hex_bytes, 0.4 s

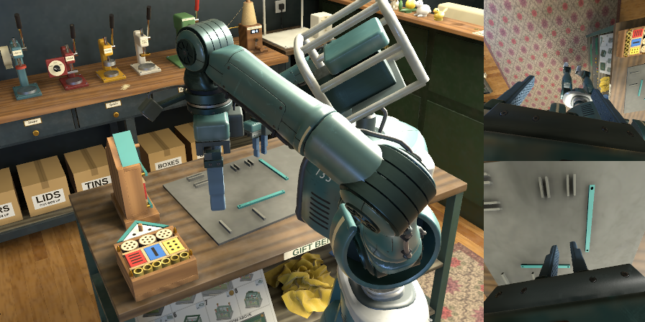R 21 822 1582, -2 100 -3, 76 4 65, 23. L -59 399 680, 0 100 0, -7 0 100, 110. Base. Camera 935, -2 48 88, 100 5 0

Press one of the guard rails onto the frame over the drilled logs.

8D0B0498C7CB80D9E6CAA800800800800800800000800800800
